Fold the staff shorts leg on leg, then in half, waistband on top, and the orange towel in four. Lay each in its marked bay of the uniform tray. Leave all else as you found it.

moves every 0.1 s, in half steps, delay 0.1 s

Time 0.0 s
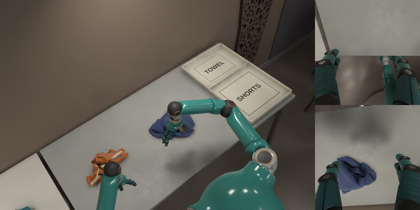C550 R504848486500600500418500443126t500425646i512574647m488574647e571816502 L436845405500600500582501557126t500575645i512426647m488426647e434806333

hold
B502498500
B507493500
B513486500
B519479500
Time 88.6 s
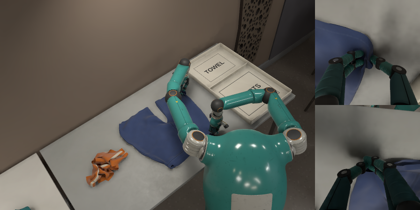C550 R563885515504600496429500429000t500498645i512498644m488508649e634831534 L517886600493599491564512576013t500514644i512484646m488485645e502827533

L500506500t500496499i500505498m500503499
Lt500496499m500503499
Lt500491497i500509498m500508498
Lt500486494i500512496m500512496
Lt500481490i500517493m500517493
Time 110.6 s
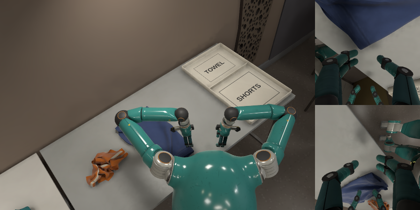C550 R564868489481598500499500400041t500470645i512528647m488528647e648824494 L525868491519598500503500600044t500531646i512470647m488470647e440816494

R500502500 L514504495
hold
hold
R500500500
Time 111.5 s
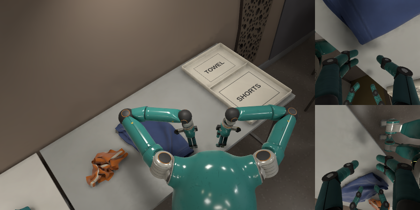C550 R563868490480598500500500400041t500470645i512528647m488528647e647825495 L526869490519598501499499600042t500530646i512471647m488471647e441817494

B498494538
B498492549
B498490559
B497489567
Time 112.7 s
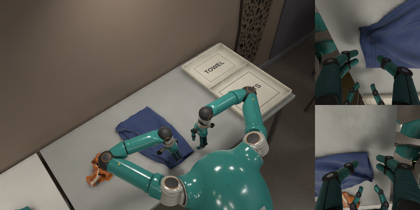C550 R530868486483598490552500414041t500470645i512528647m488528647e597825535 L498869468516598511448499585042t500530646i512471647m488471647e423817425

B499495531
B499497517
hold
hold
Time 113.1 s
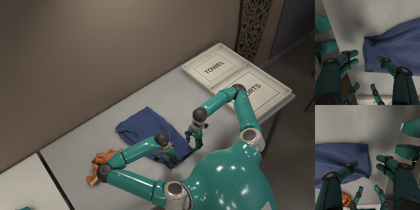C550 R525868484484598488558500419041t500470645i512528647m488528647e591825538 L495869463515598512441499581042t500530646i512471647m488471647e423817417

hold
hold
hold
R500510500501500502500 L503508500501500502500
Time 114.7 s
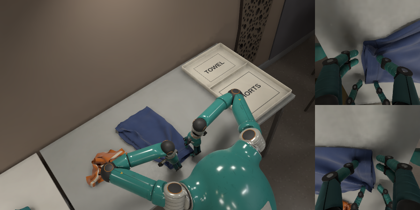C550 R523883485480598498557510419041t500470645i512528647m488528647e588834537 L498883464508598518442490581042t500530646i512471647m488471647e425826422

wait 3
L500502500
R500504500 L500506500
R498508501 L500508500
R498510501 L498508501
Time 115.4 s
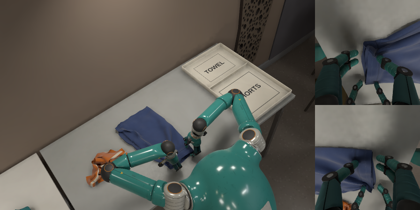C550 R523884485480598498557510419041t500470645i512528647m488528647e588834537 L498884464508598518442490581042t500530646i512471647m488471647e425826422

R500508500 L498508501
R500508497 L500510500
R500508497 L502510499
R500508500 L500508500
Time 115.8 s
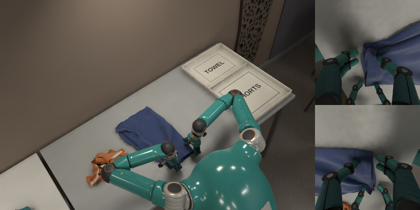C550 R523886484480598498557510419041t500470645i512528647m488528647e588835537 L497886464508598518442490581042t500530646i512471647m488471647e425828422

R498508501 L500508500
R500508500 L500508500
R500498500 L500500500
hold
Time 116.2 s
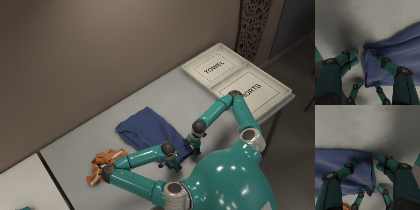C550 R523887485480598498557510419041t500470645i512528647m488528647e588836537 L498886464508598518442490581042t500530646i512471646m488471647e425828422

hold
Lt500500499
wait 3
R500502500 L500502500
R500504500
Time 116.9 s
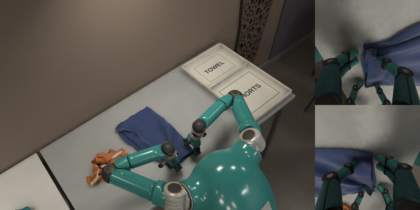C550 R523886485480598498557510419041t500470645i512528647m488528647e588836537 L497886464508598518442490581042t500530645i512471647m488471647e425828422

R500506500 L500504500t500500501
hold
R497504500
R497504500i500501500
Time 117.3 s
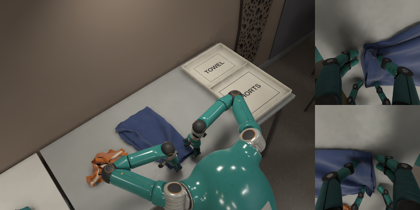C550 R522887485480598498557509419040t500470645i512528646m488528647e588836537 L498887464508598518442490581042t500530646i512472646m488471647e425828422

L498504501
R500504500t500502500i500498500m500498500 Lt500497500i500502500m500503500
Rt500504499m500497499 Lt500495499i500503500
Rt500510498i500493499m500492498 Lt500489497i500508498m500508498
R498504501t500516496i500488498m500487497 Lt500483495i500513497m500512497
Rt500514496i500488498 L501504502t500486496i500511498
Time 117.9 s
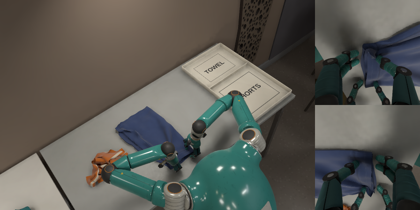C550 R522887485481598498557509419031t500476644i512525645m488524645e588837537 L497887464508598518442490581032t500524644i512476645m488476646e425829422

Rt500512496i500489498m500490498 Lt500487496i500511498m500511498
Rt500503500i500496500m500496500 L502502499t500493498i500507499m500506499
R500502500t500498502i500500501m500500501 L500504500t500497500i500503500m500503500
R500504500t500496503m500502502 Lt500501502i500501501m500500501
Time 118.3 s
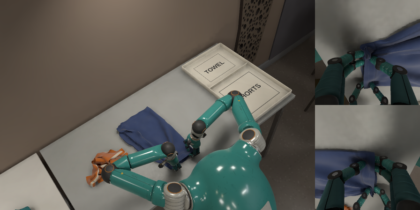C550 R522888485480598498557510419010t500487641i512515644m488514644e588837536 L498887465508598518442490581010t500512641i512485644m488486644e425829422

R500506500 L500504500t500502502i500500501m500498501
Rt500497502i500502501 Lt500503502i500499501m500498501
Ri500502502 Lt500503502m500499501
R498504501m500501501
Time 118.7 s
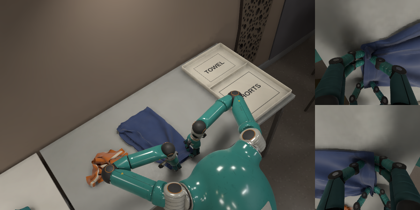C550 R522888484480598498557510419014t500484644i512514645m488517646e588837536 L498887464508598518443490581013t500514643i512486645m488484645e425829422

Rt500497502i500503502 Lt500504502i500497502m500498501
Rt500496502i500504502m500502501 Lt500505502i500496502m500497501
Rt500500501i500501501m500498499 Lt500501501i500499501m500500501
Rt500504499i500498500m500495498 Lt500496499i500501500m500504499
R498504501t500506498i500497500m500494498 Lt500493498i500503499m500506498
Rt500507498i500496500m500494499 L498504501t500492497i500505499m500507497
Rt500512495i500491497m500491497 Lt500485494i500511497m500511496
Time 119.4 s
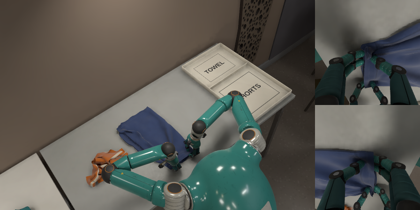C550 R522888485480598498557510419009t500487643i512513645m488513645e588837536 L498887465508598518442490581011t500514643i512486645m488485645e425829422

Rt500517492i500487495m500487495 Lt500481491i500515495m500515495
R500504500t500519490i500484493m500484493 Lt500480490i500516493m500515494
Rt500514493i500487495m500488495 Lt500481490i500516493m500515494
R500504500 Li500516493
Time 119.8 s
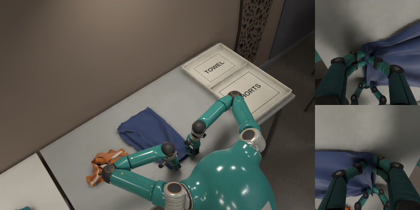C550 R522888484480598498557510419000t500494641i512509644m488508644e588837536 L498887465508598518443490581001t500508642i512489644m488490644e425829422

Rt500513494 L498506501
Rt500512494i500489496m500489496 Lt500483491i500515494
Rt500514493i500487495m500488495 L500504500t500483491i500516494
Rt500516491i500485494m500486494 Lt500482490i500517493m500515494
R498506501t500517490i500485493m500485493
Lm500515493
R498504501i500485493 Lt500481490m500515493
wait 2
R501496502 L498498501i500517492
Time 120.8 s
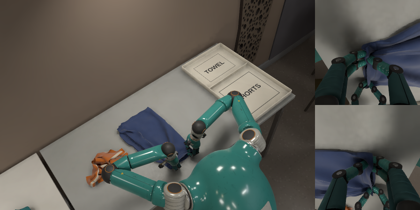C550 R522888484480598498557510419000t500494641i512508644m488507644e588837536 L498887465508598518442490581001t500508642i512489645m488491644e425829422

R501488502 L497490500m500516493
R500480500 L497482500
R500474500502500499500t500513494i500489496m500489496 L497476500t500483491i500516493m500514494
R501472502t500507498i500494498m500494498 L498474501t500489495i500511496m500509497
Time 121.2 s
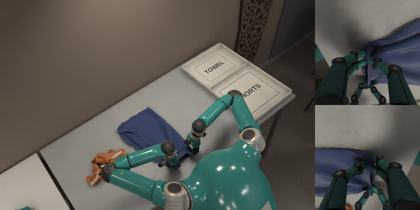C550 R522883484481598498558510419000t500494642i512508645m488508644e587835537 L497883465508598518442490581000t500507642i512490645m488491645e425827422

R503472500t500504499i500496499m500496499 L498472501t500494498i500506498m500505498
R502472499t500506498i500495498m500494498 L497472500m500505498
R502472499i500494498 L499474498i500507498m500506498
R500472500 L499474498
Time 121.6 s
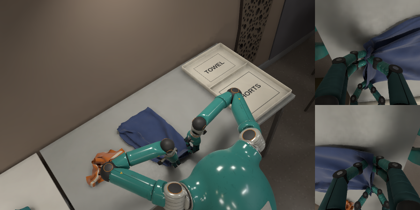C550 R522878484481598498557510419000t500493643i512508645m488508645e586831537 L497878465508598518442490581001t500508643i512490645m488491645e425823422

R501472502 L499474498t500492497
R501476502t500507497i500493497 L498476501i500508497
R502480499t500508496i500492497m500492497 L498480501m500507498
R500484500t500511495i500490496m500490496 L499486498t500489495i500510496m500509497
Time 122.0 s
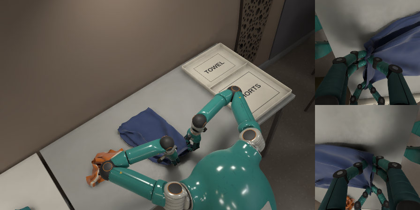C550 R522873484481598498557510419000t500493643i512508645m488508645e586827537 L497873465508598518442490581001t500508644i512490646m488491645e425820422

R500488500t500513494i500488495m500488495 L499490498t500486493i500512495m500511495
Rt500516491i500486493m500486493 Lt500483492i500515494m500513494
Rt500519489i500484492m500484492 Lt500481490i500516493m500515493
Rt500521488i500482491m500482491 Lt500479488i500519491m500517492
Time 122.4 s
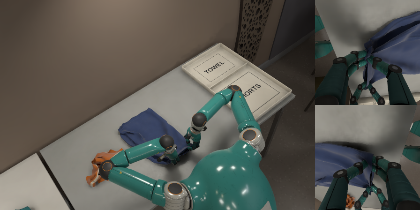C550 R522871484481598498557510419000t500494643i512508646m488508645e585826537 L497871465508598518442490581000t500507644i512490646m488492645e425819422

Lt500478486i500520490m500519491
R503498500 L500498500
R503488500 L500488500
R501476502 L500474500t500478487
R500462500 L498462501e502470499
R500454500 L498456501e503462497
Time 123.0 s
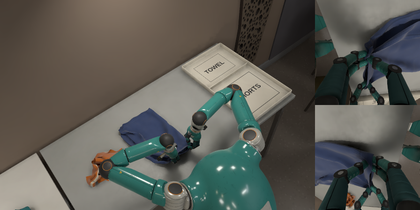C550 R522866484481598498557510419000t500494643i512508646m488508645e585823537 L497866465508598518442490581000t500507644i512491646m488493645e425815422

R500450500 L498452501e504468499
R500450500 L500450503e506468500
R498452501t500518489i500483492m500483492 L500452503e507472502
R500452503t500513494i500488495m500488495 L498450501t500483491i500516493m500513494
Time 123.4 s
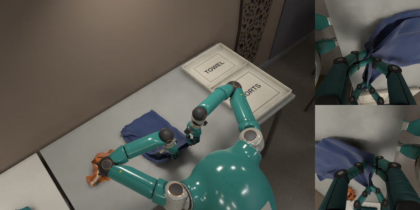C550 R522856484481598498557510419000t500494643i512508646m488507645e584816537 L497855465508598518443490581000t500507644i512491646m488493645e426808421

R497452505501500502500t500507497i500493497m500493497 L497452505t500488495i500511496m500508497
R494454511 L492454512t500491496i500509497m500505498
R488456516i500492497m500492497 L487456519m500506498
R483460523 L483462523
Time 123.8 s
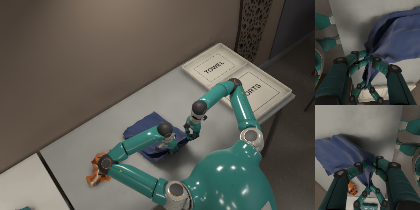C550 R521845486480598499557511419000t500494644i512508646m488508646e583811536 L496845468509598518443490581000t500508644i512490647m488493645e427804421

R478470530 L478472530t500490495i500510496
R475480535499500498500t500508496 L475480535498500501500m500507497
R472490538t500511494i500489495m500489495 L473490539497500500500t500487494i500512495m500509496
R471496539499500498500t500514493i500487494m500487494 L472498541t500485492i500514494m500511495
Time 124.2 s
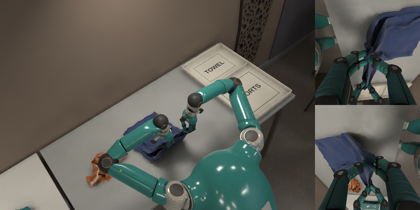C550 R515841495481598498558509419000t500494644i512508646m488507646e583810536 L490841476509598516443492581000t500508644i512491647m488493645e427803422

R472500541499500498500t500516491i500485493m500485493 L472502541499500498500t500482491i500516493m500513494
R472500541499500498500t500518490i500484492m500484492 L472502541499500498500t500483491i500515493m500512494
R472500541499500498500t500521488i500482491m500482491 L471502539499500498500t500489495i500510496m500507497
R471500539496500498500t500522487i500481490m500481490 L471500539497500500500t500490495
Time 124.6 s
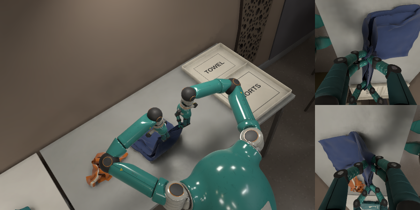C550 R508841503483598495558506419000t500494644i512508646m488507646e581811536 L484841484511598514443494582000t500507644i512490647m488493645e428806424

R471500539 L472500541496500498500
R472502541497500497500e487500498 L470502542
R472506541497500497500e487500498 L472508541497500497500
R471510539496500498500e487504498 L473514539496500498500
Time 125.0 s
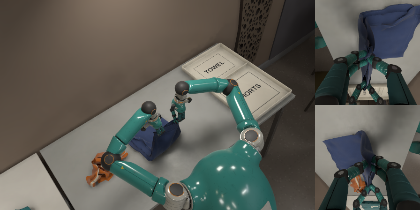C550 R503841511485599493558503419000t500494643i512508646m488507646e578812536 L478841492513599512443498582000t500507644i512490647m488493646e429807428

R472514538496500498500 L472518538496498498500
R474520537497500497500 L474520537497498497500
R475524535497500497500 L474524537497500497500
R475524535496500498500 L475524535496500498500
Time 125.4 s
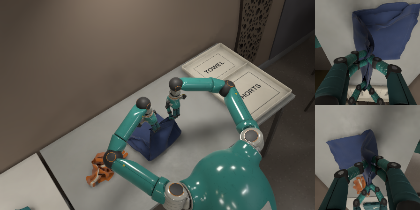C550 R497845519487599489558499419000t500494643i512508646m488507646e574814535 L472846500515599508443502582000t500507644i512490647m488493646e431810432

R480522531496502498500 L480522531496500498500
R483520526 L484520525
R486514518499500498500 L488516516499500498500
R492510512 L489512512
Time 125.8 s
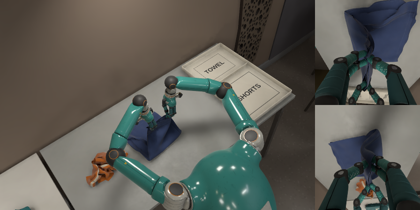C550 R493850525489598487558496419000t500494643i512508646m488507646e570817534 L469850506517598506443505582000t500507644i512490647m488493646e433813435

R495504507
hold
hold
hold
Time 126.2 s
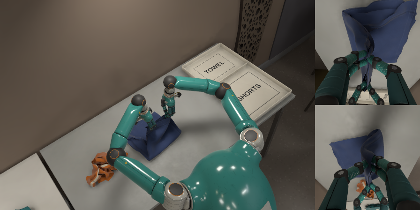C550 R493851526489598487558495419000t500494643i512508646m488507646e570817534 L468851506517598506443505582000t500507644i512490647m488493646e433813435

R500500500
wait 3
B504500500
B516500500
B529500500
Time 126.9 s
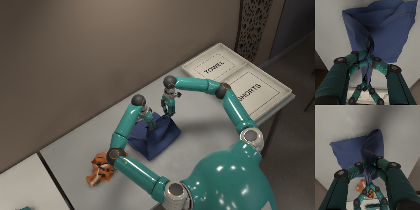C550 R492850526489599487558496419000t500494643i512508646m488507646e568817536 L468850507517598506443505582000t500507644i512490647m488493646e432813437

B533500500
B525500500
L502498496
hold
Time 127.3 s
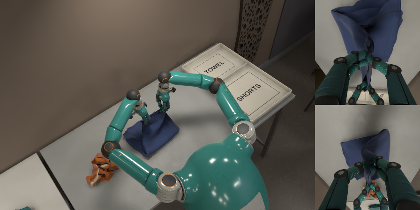C550 R484851537489598486558495419000t500494643i512508646m488507646e562817545 L460852518517598505443506582000t500507644i512490647m488493646e425813446

hold
hold
hold
hold
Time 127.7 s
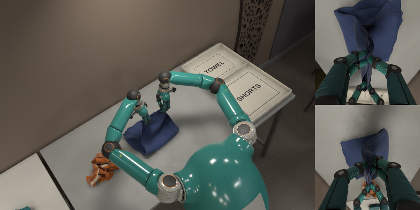C550 R486851536489598487558496419000t500494643i512508646m488507646e563817544 L461851516517598506443505582000t500507644i512490647m488493646e426813445

hold
hold
hold
hold
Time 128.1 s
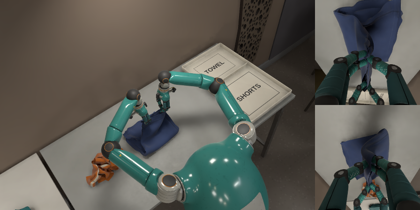C550 R486851536489598487558496419000t500494643i512508646m488507646e562817544 L461851516517598506443505582000t500507644i512490647m488493646e426813445

R494506505 L494506505
R489512512499500498500 L489512512499500498500
R483520517 L483520517
R480524523499500498500 L479524521497500500500
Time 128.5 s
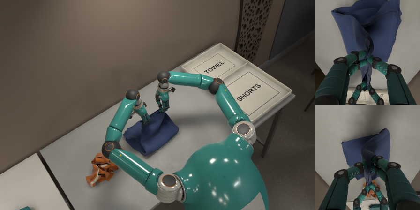C550 R484852537490598486558494419000t500494643i512508646m488507646e560818543 L459853518517598505443506582000t500507644i512490647m488493646e426814447

R480528523496500498500 L477528523497500500500
R482528522 L480528523499500498500
R482530522499500498500 L482528522499500498500
R482530522499502498500 L482530522496500498500
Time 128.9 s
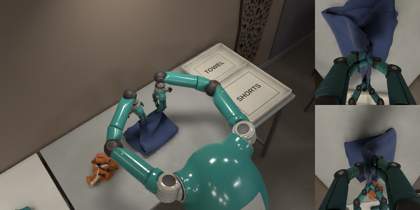C550 R480858542491598484558492419000t500495643i512508646m488507646e556820542 L455858523519598503443508582000t500507644i512490647m488493646e429817450

R483530520497502497500 L482530522
R484530522496500498500 L484530522497498500500
R486530520 L486532520497498500500
R486532520499500498500 L486532520497500497500
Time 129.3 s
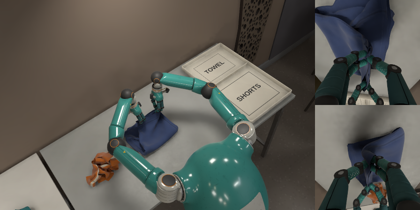C550 R476865547492598481557489419000t500495643i512508646m488507646e551823539 L451865528520598501442511581000t500507644i512490647m488493646e432820454

R486534520497500497500 L485532519497500497500
R486532520497500497500 L486534518496500498500
R487534519497500497500 L488536516
R489532518 L488534516497500500500
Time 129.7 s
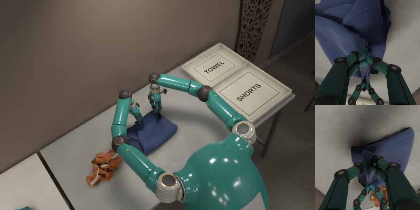C550 R473872551495598479557485419000t500495643i512508646m488507646e544825535 L448872532522597498443515581000t500507644i512490647m488493646e437823459

R491530514499500498500 L489530515497500497500
R492526512497500497500 L492526512497500497500
R492520509 L494522508
R495514507 L495516504498500501500
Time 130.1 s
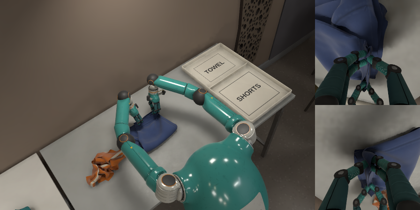C550 R471879553497597476557482420000t500495643i512508646m488507646e538826531 L446879535524597496443518580000t500507644i512490647m488493646e442826463

L497508503
hold
R500500500
hold
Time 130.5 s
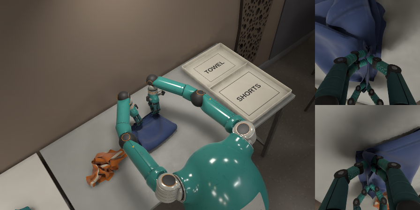C550 R471880554496597477557483420000t500495643i512508646m488507646e538826531 L446880535524597495443518580000t500507644i512490647m488493646e443826464

R500500500497500500500t500521487 Lm500507497
Rt500515491i500486493m500486493 Lt500494497i500507497m500504498
R500500500500500500500t500502498i500496498m500497498 Lt500501500i500502499m500499500
Rt500493502i500504501m500504501 Lt500505501i500498500m500495501
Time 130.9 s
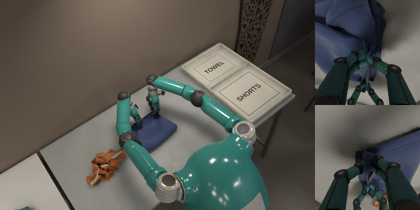C550 R471880554497597475557482420000t500494643i512508646m488507646e537826530 L446880535524597495443518580000t500508644i512490647m488493646e443826464

Rt500492502i500505501m500505501 Lt500506501i500498500m500495501
Rt500492502i500505500m500506501 Lt500505501i500498500m500495501
Rt500493501i500506500m500506500 Lt500506500i500496499m500495500
Ri500506500m500505500 Lt500507500i500495499m500495500
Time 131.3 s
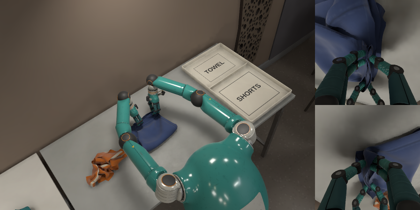C550 R471880554497597476557482420011t500485646i512513646m488513647e537826530 L446880535524597495443518580011t500515646i512488647m488487647e443826464

Ri500504500 Lt500504500i500496500
Lt500501500
Rt500496500i500504500m500504500 Lt500503500i500495501m500495500
Rt500496500i500504500m500505500 Li500495500
